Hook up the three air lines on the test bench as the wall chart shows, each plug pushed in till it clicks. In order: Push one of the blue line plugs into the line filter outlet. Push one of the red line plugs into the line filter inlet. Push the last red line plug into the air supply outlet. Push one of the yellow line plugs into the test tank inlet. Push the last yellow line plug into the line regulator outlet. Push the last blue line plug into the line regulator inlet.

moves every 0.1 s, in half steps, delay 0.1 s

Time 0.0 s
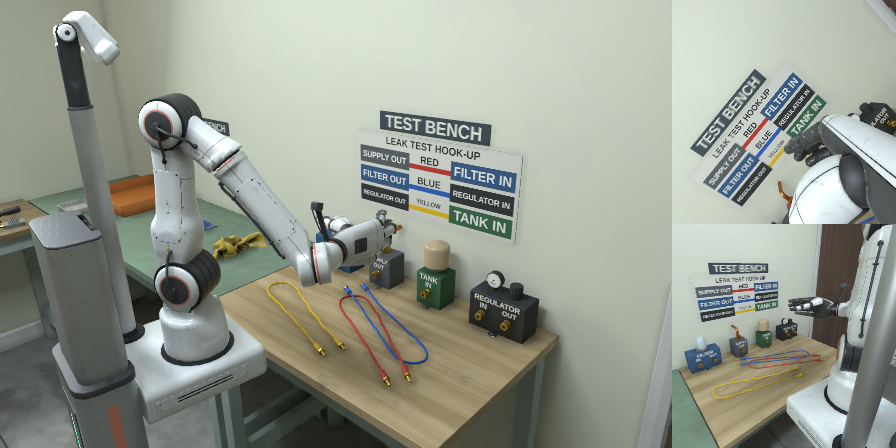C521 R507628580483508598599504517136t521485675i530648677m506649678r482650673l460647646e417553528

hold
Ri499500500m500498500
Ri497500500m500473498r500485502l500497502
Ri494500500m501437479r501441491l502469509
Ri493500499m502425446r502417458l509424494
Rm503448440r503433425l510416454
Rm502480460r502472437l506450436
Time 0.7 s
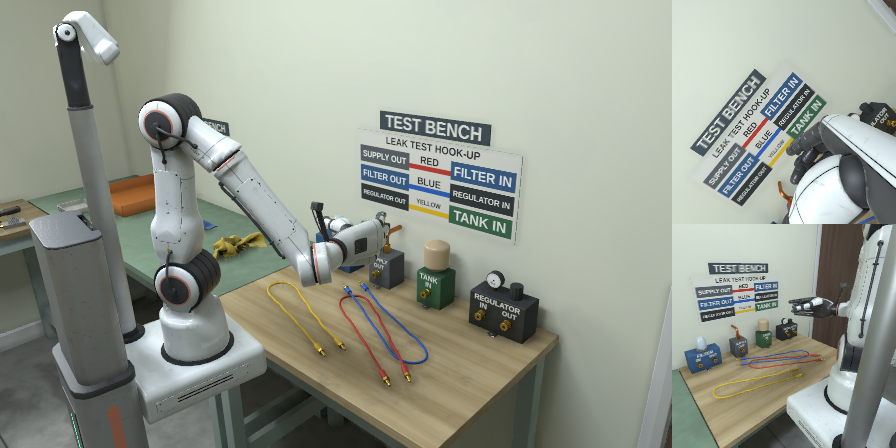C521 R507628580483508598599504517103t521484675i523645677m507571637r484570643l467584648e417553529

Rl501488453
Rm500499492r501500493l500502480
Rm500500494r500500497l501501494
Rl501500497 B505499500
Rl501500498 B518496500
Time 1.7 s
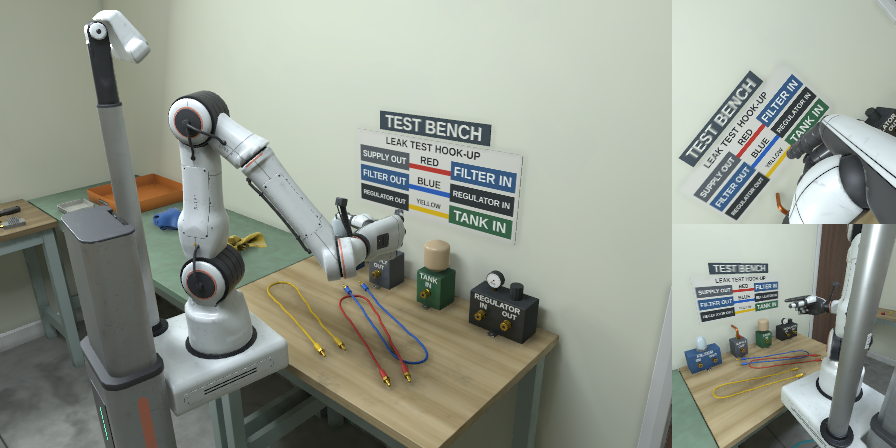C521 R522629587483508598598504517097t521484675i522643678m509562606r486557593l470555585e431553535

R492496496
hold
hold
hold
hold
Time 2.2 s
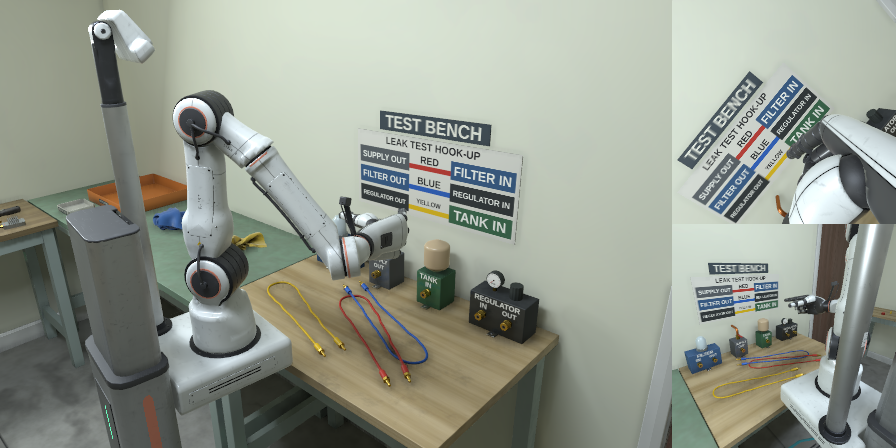C521 R523628587483508598598504517097t521484675i522643678m509562606r486557593l470555585e432553535

R498500502498500500500i500501500
R498508508490498498500t500506501i500496500
R496518518482496496500t500511501i500490500
R493526526474496493500t500514501i500488500
R493532532466494493500t500513500i500489500
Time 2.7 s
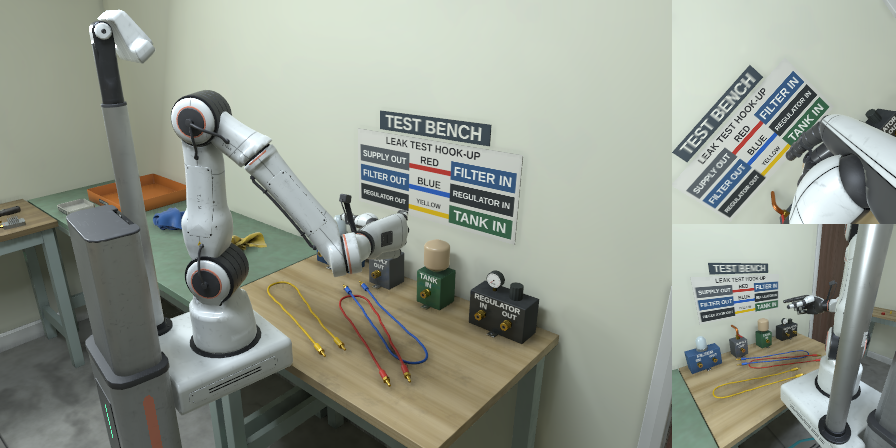C521 R522632589481517597598504519083t522493676i522635678m509562606r486557593l470555585e429553536

R491534536462494491500t500512500i500488500
R491534536462494491500t500512500i500489500
R491534534464496491500t500512500i500489500
R491534534464496489500t500511500i500489494
R491536536462496489500t500509498i500488488
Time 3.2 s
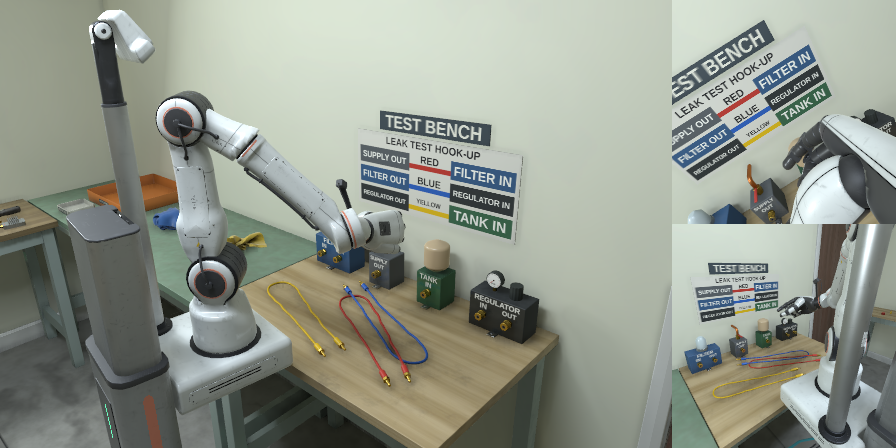C521 R520644598478549584597503524054t522514677i522616678m509562606r486557593l470555585e420553536

R491536536462496489500t500509492i501488480
R491534536464494489500t501510484i502490485
R491534536464494487500t500506488i502490492
R491534538464496487500t500504491i501491499
R489534538464496487500t501507492i500495500
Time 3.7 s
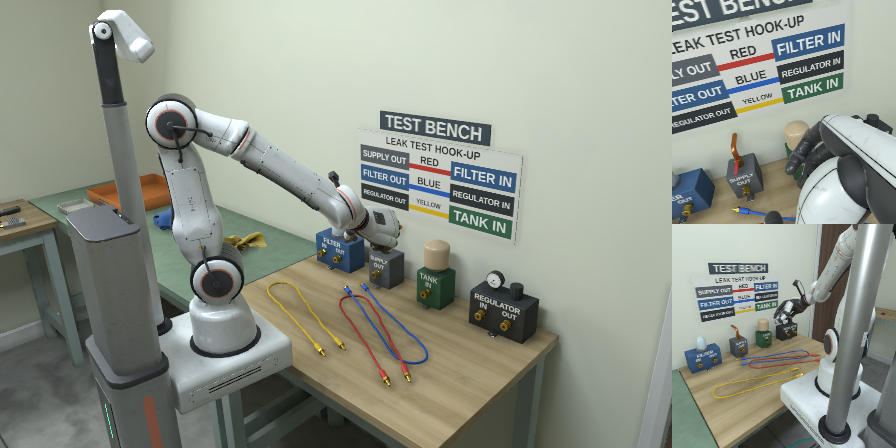C521 R517656607480577561596502529029t522528662i524596657m509562606r486557593l470555585e416554532

R491532536466496487500t502512494i500497500
R491530534468496487500
R493524528474496489500t499496501
R493518522482496492500t500500498i501494498m500500498r500501498l500501498
R496516520486496492500t500502499i500499500m500501500r500501500l500501500
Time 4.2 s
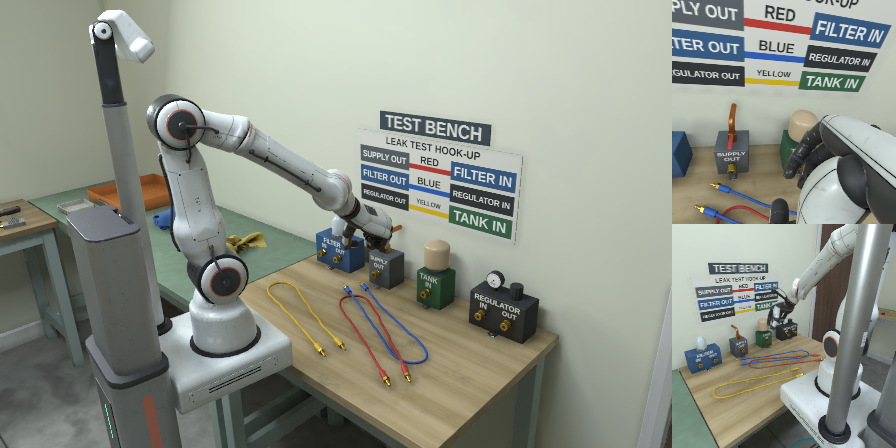C521 R516665614486592536595502532020t523536656i524592657m509562606r486557593l470555585e420554531

R494516518486498494500t501505498i500498499r500500501
R494516518486498494500t501508498i501495498m500500497r500500498l501500498
R494516518486498494500t501503500i500501500m500500501r500500501l501499500
R494514518486498496500r500500501
R496514516484498496500m500500502l500500501
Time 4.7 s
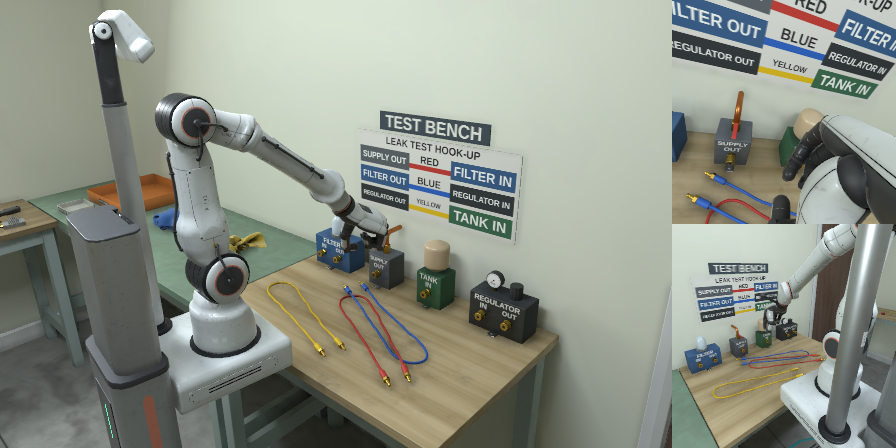C521 R515670618491597523594501534011t525543654i525589656m509562604r486557593l470555584e425553533

R496516516484496494500t500499501
R494520518482496492500
R493524524480496492500
R493528528478496489500
R489548542484498492500
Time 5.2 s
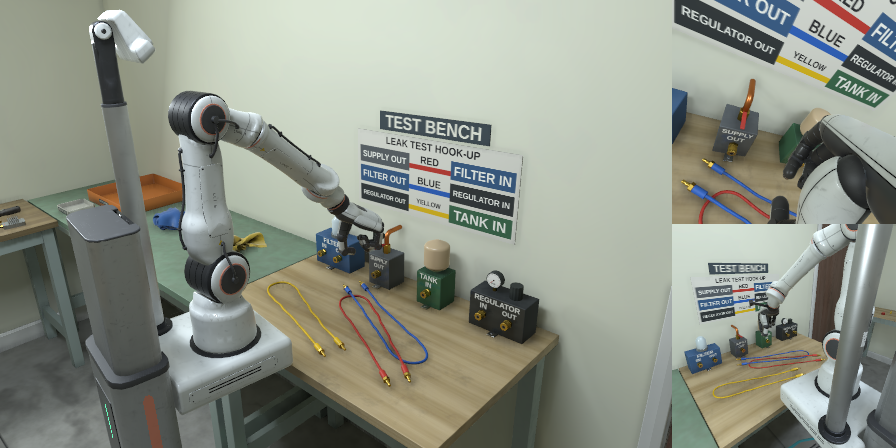C521 R514675623497600505593501537013t525542655i525591656m509562605r486557594l470556585e432553540

R485568558
R482582566
R483584564
R485576556
R487566546502500500500
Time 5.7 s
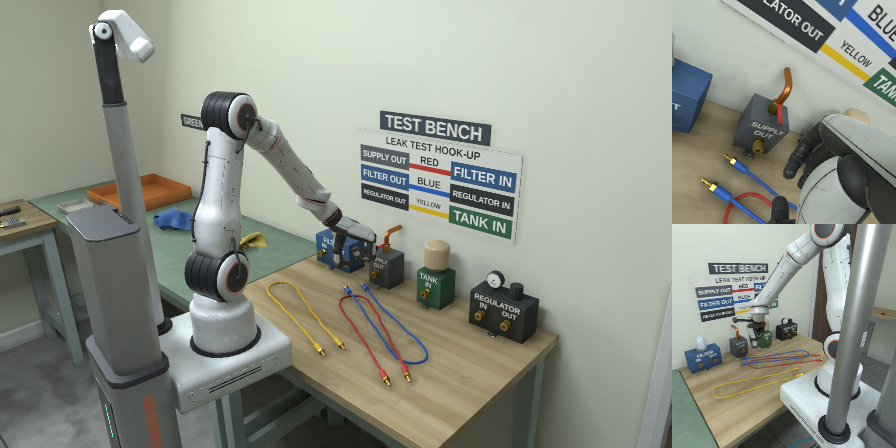C521 R510695639500600499593500538013t525542655i525591656m509562605r486557594l470556585e444558562

R489550534
R493534524
R496518510
hold
hold
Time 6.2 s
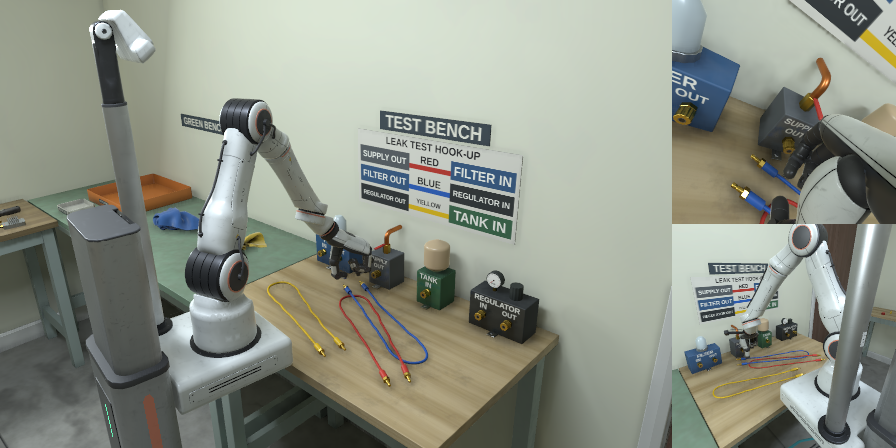C521 R508706646500600500593500538013t525542655i525591656m509562605r486557594l470556585e448562571

hold
R500498498
hold
hold
R500496496
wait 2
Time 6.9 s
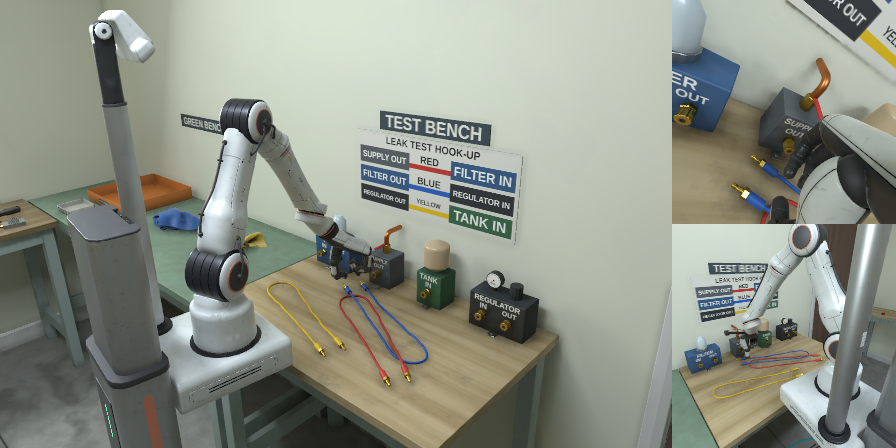C521 R508705646500600500593500538013t525542655i525591656m509562605r486557594l470556585e448562571

hold
R498514500
R496530502
R494540504500502502500
R492542504
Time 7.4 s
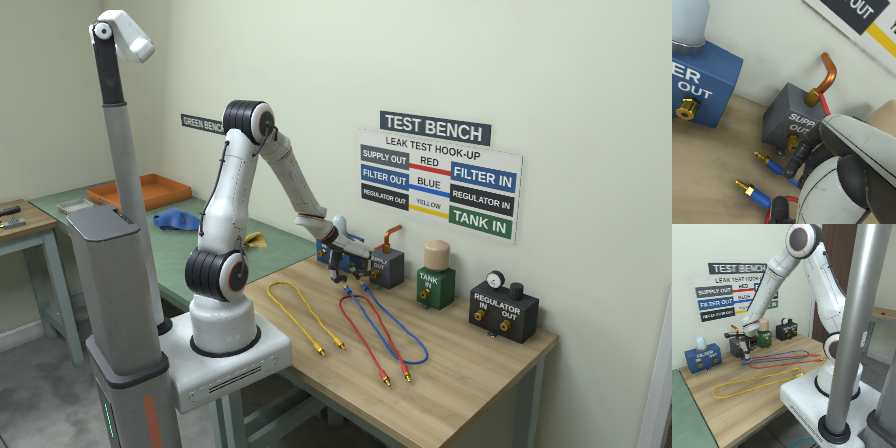C521 R508711647500600500593500537013t525542655i525591656m509562605r486557594l470556585e449565575

R494544502500504500500
R494542500
R498534500
R500526498
R500518498
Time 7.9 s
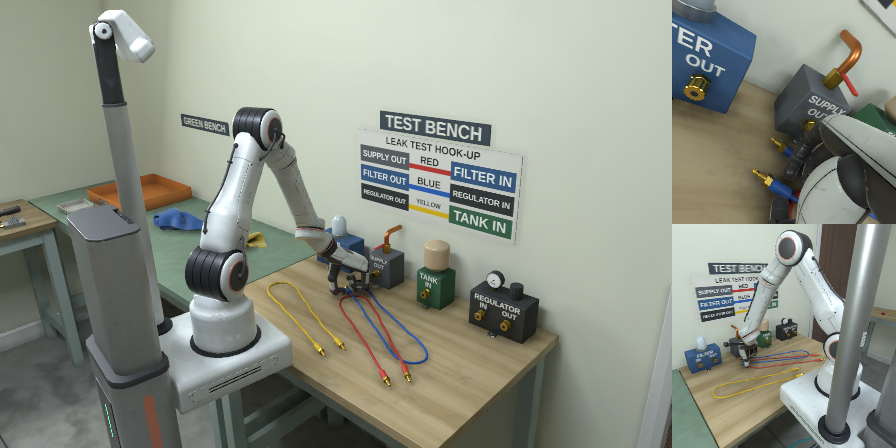C521 R507721648500600500593500536013t525542655i525591655m509562605r486557594l470556585e453570583

R498512498
hold
Ri499501502
hold
Ri499502503
Rt500503501i500500502
R498508496t500505501i500497502
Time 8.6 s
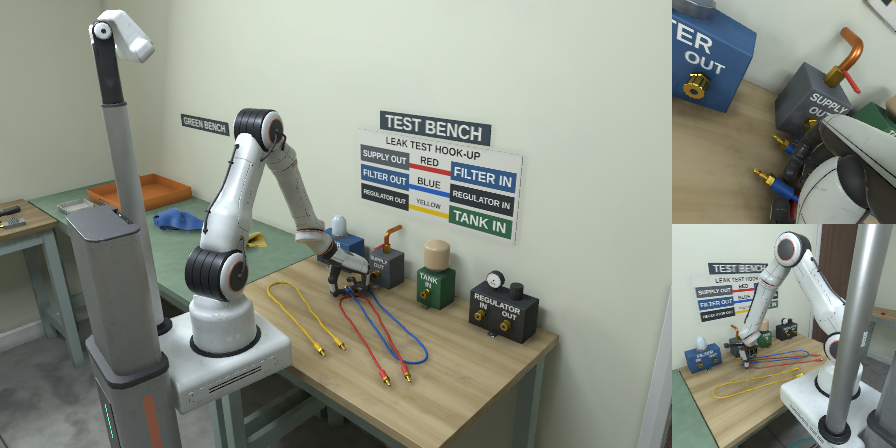C521 R507721648500600501594500535013t524542654i525590655m509562605r486557594l470556585e453570583

R498506496
R496506496t500503500i500496501
R496506496t500502500i500496501
Rt500502500i500496501
Rt500503500i500496501
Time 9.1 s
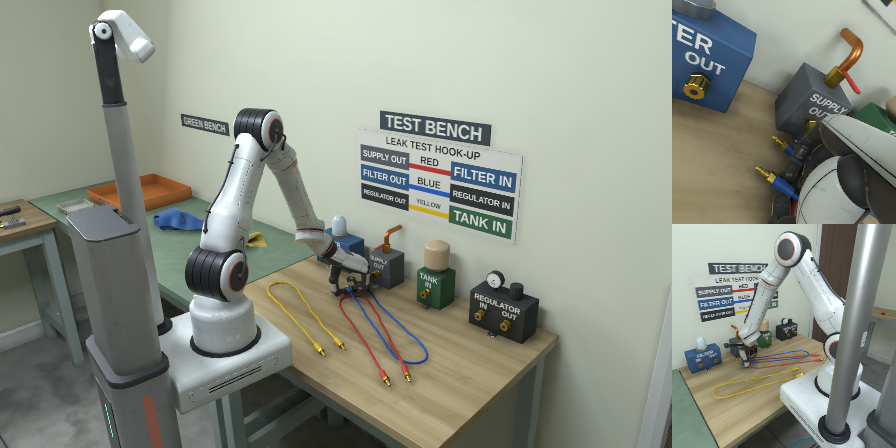C521 R507721648500600500594500535005t524547654i525586656m509561605r486557594l470556585e453570583

Rt500503500i500496501
Rt500499500i500496501
Rt501504498i501497499m500500499r500500499l501500499
R498504496t502510495i502492496m500500496r500500496l501500496
R498500496t502516492i502488493m500500495r500500496
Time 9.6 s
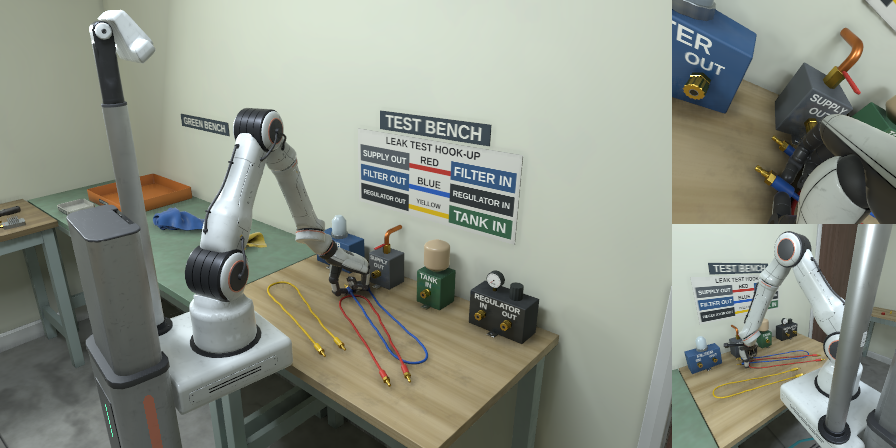C521 R507721648500600500594500535002t524548654i526582656m509561605r486557593l470556584e453570583

Rt502514494i502488494m500500495r500500496l501501496
Rt502514494i502487494m500500495r500500496l501501496
Rm500500496r500501496
Rt502514494m500500496r500501496l500501497
Rm500500496r500501496l500501497
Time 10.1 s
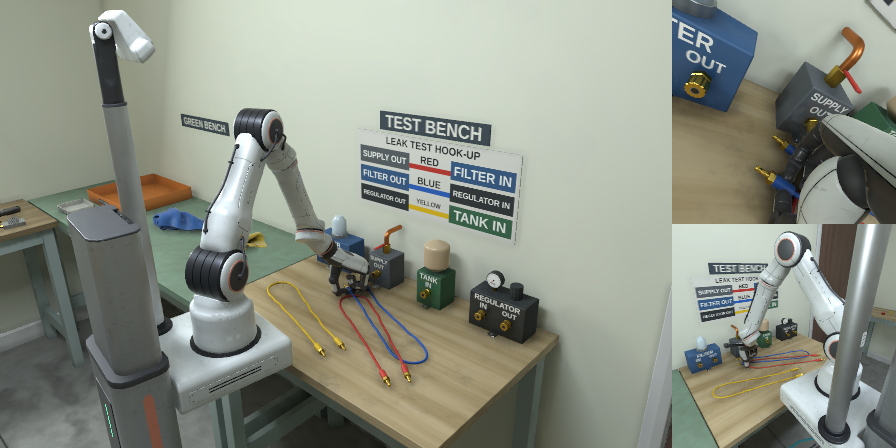C521 R507722648500600500593500536000t524551653i526581655m509562596r486557586l470557577e453570583

Rm500500496r500501496l500501497
R498494498m500501496l500501497
R498476498500504500500r499502498
R498456500500510500500m500502498r499502498l500501498
R490450508500522500500
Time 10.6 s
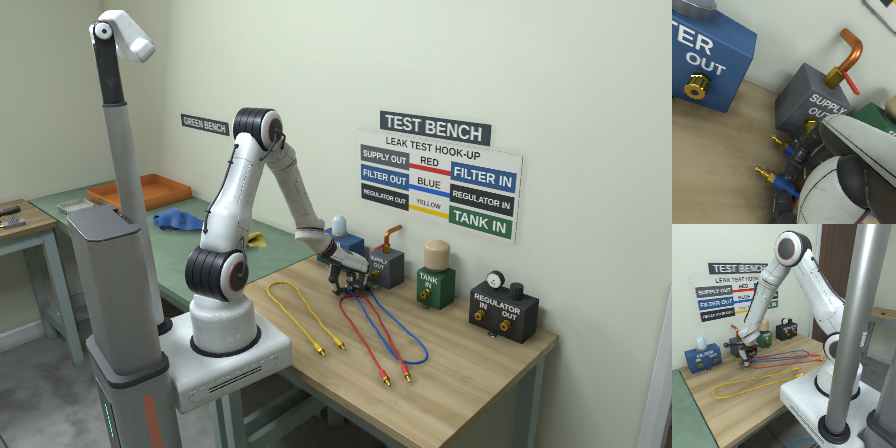C521 R506718648500600500594500533000t524551653i526581655m509563590r486559581l469559573e451568580

R480456514498532500500m500501499r500502499
R470466517498536500500
R461476521498538500500
R459484523498538500500
R457486525498536502500
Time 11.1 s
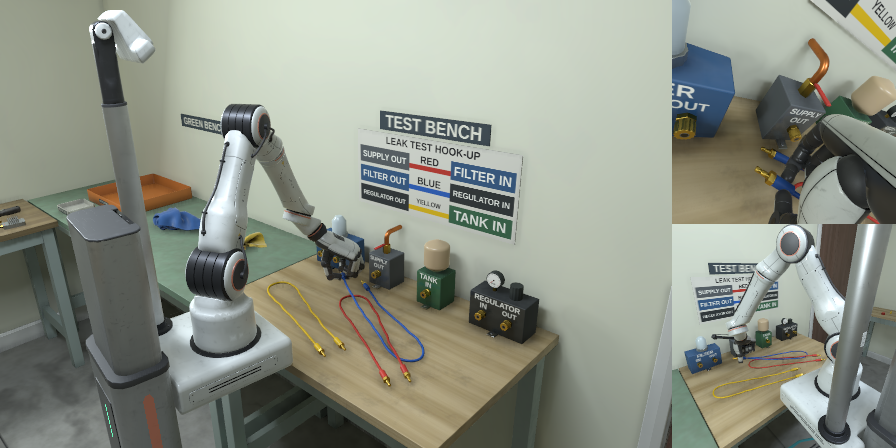C521 R500709652500600500600500503000t523551653i526581655m509564589r486561580l469559572e444568583

R457490525498536502500
R457494525496538502500
R459496527498538502500
R459496529498538502500
R459498529498538502500
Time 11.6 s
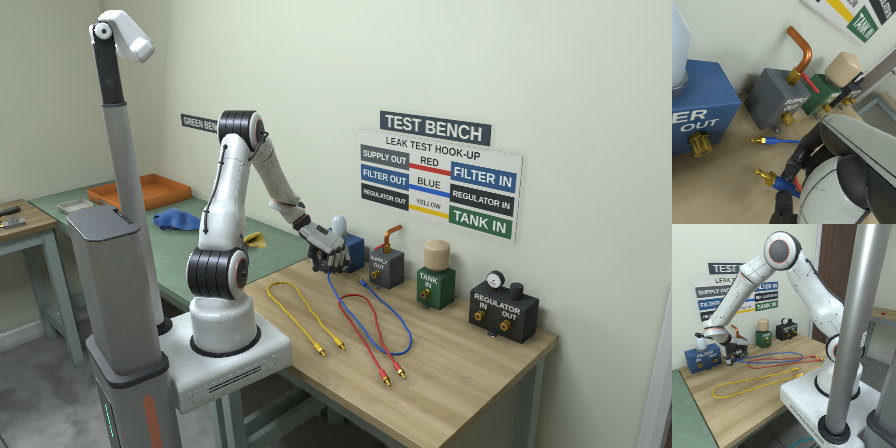C521 R490707659500600499596500471000t523551653i526581655m509564589r486561580l469559572e440573591

R463500531498538502500
R471504535498536502500
R479508540500536502500
R491510536500534502500
R505512528500526502500
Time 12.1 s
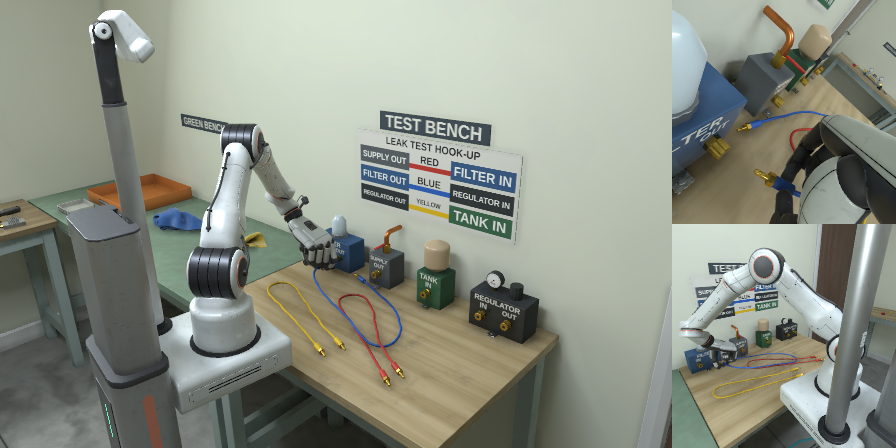C521 R480708669499600498578500437000t523551653i526581655m509564589r486561580l469559572e439587605

R515514522500516502500t505514494i503486493
R518512518500508502500
R512506510
R504500502502500500500
hold
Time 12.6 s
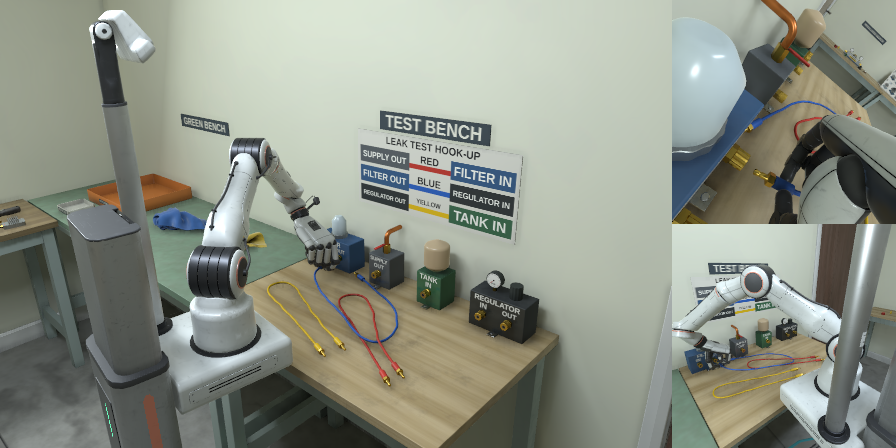C521 R484711675497600497570500429000t523551653i527581655m509564589r486561580l469559572e442594610

hold
R498498500502508498500
R498498504502516498500
R500498504502518498500
R502498504502514498500
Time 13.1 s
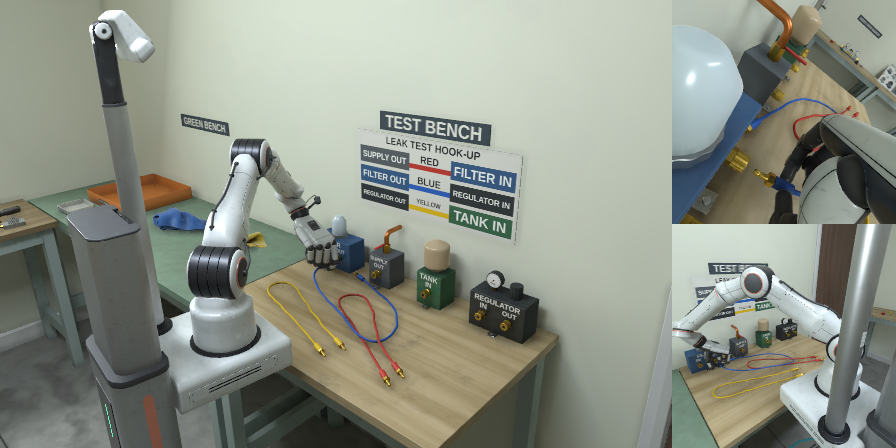C521 R483711676499600499565500424000t523551653i527581655m509564589r486561580l469559572e442596611

R504498504
R506498504500502500500
R506498502
R504498502
R504498502
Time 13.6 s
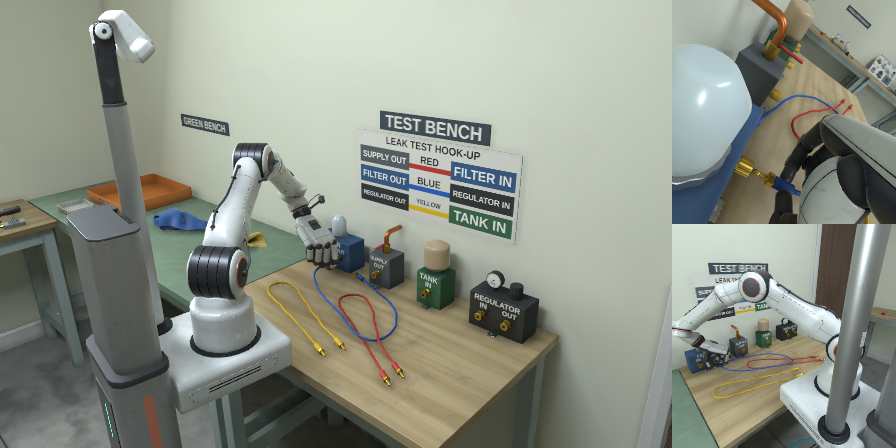C521 R485711677499600499561500421000t523551653i527581655m509564589r486561580l469559572e443598612

R506498502
R506496502
R504496502t506514494
R502498502
hold
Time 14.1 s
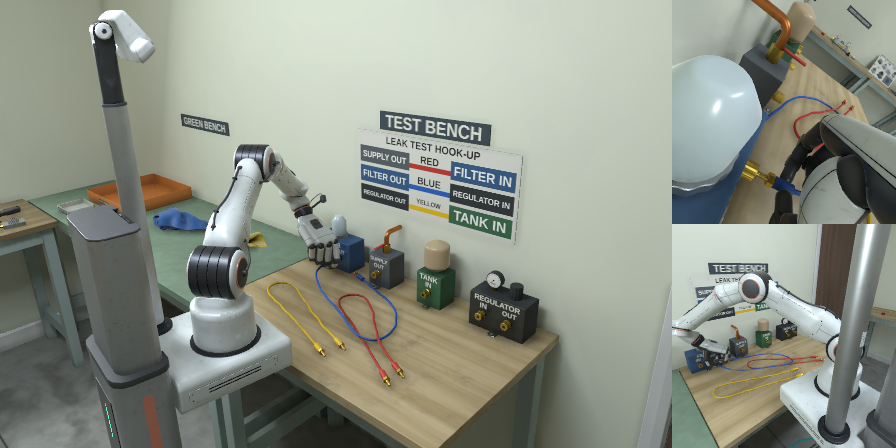C521 R486711678499600499561500421000t524551653i527581655m509564589r486561580l469559572e443599613

hold
hold
hold
R506498500
R512498504
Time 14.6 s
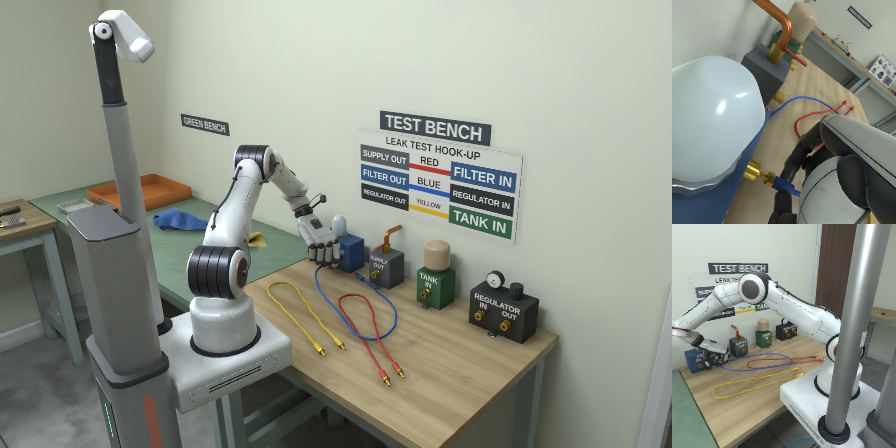C521 R486711679499600499561500421000t524551653i527581655m509564589r486561580l469559572e443599613

R512498508
R512494510
R510492508
R510492506
R510496504
